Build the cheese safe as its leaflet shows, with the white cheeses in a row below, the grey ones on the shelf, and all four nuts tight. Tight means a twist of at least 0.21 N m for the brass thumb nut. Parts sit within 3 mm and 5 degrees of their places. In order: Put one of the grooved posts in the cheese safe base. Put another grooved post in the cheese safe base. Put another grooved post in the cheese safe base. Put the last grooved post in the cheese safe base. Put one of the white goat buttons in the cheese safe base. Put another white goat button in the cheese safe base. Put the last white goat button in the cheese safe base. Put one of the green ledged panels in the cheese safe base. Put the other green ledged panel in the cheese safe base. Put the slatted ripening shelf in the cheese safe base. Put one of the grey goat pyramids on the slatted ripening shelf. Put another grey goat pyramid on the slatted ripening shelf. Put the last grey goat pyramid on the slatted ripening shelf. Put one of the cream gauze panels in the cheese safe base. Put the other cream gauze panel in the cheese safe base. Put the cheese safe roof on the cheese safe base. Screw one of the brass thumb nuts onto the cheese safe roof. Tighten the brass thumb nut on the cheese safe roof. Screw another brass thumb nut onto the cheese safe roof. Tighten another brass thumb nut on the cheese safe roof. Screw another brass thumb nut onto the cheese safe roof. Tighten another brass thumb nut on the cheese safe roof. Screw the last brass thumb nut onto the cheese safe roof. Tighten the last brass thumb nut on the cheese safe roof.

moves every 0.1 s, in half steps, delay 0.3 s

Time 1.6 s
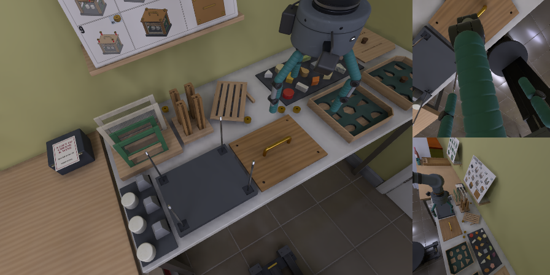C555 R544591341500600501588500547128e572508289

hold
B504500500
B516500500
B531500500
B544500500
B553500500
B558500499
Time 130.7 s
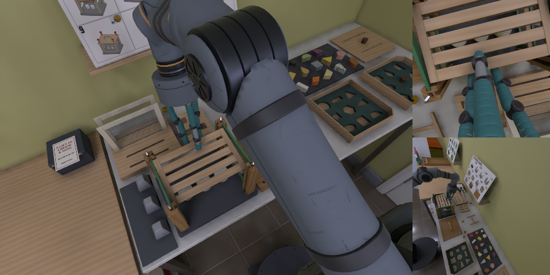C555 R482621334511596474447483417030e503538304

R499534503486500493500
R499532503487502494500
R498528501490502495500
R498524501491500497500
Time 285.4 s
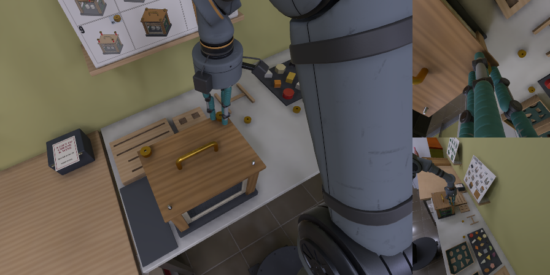C555 R499612349500600500459500591026e520511301

R500500500500612500500
R500500500500610500500
R500500500500610500500e497512492
R500500500499612498500
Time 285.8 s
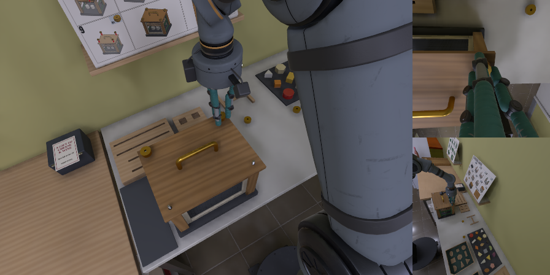C555 R499612349500600500539500592026e520512300

R500500500501610497500
R500500500502608499500
R500500500500608500500
R500500500500610500500
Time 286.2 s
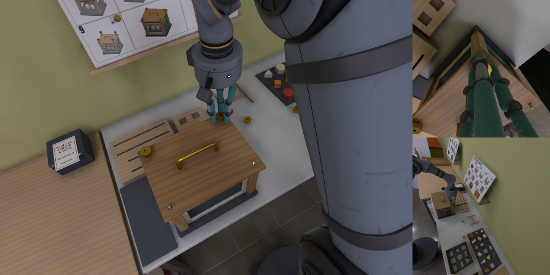C555 R499612349500600500594500533026e519514299

R499500498502610499500
R499500498500610500500
R499500498500612500500e498512494
R499500498499612498500
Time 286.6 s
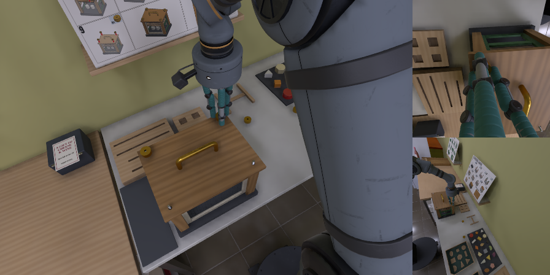C555 R499612349500600500589500454026e519515298

R499500498499610498500
R499500498499610498500
R499500498499610498500
R498500497499612498500
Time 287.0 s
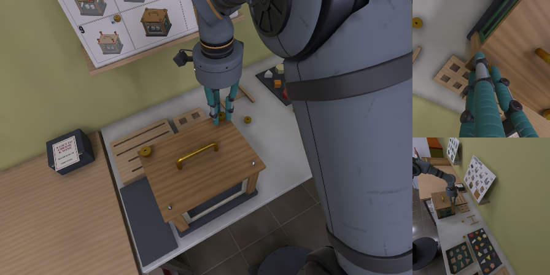C555 R499612349500600500526500403026e519517297

R498500497499610498500
R496500498499612498500e498512494
R496500498499610498500
R496500498499602498500
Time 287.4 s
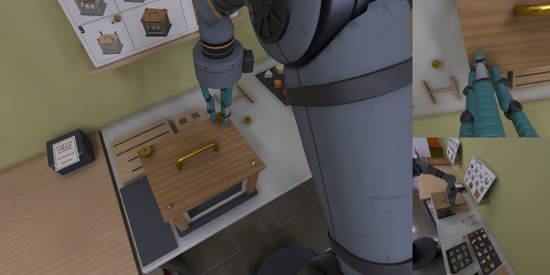C555 R500612349500600500446500416026e519518297

R497500499500566500500
R497500499500524500500
hold
hold
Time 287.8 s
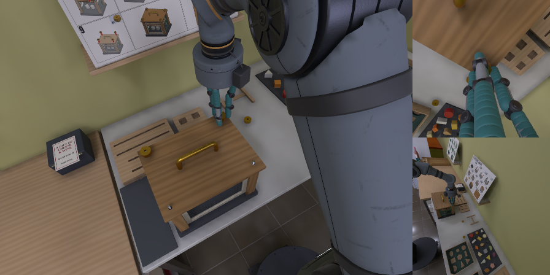C555 R500612349500600500403500476026e519520296

R497500499500500500515
R497500499500500500509
R497500499500498500500
hold
R501498502500474500500
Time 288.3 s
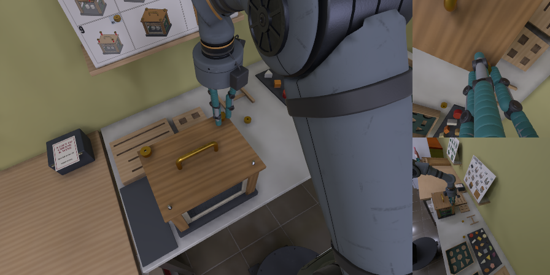C555 R500612349500600500402500481026e519520296

R500498500500428500500
R500500500500396500500
R500502500500386500500
R500500500500384500500e500496500
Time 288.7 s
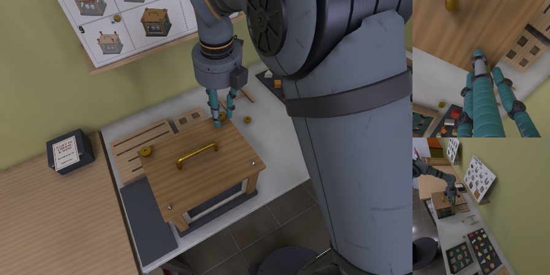C555 R499612349500600500404500473035e519520296

R500500500498382501500
R500500500498382501500
R500500500500384500500
R500500500500384500500
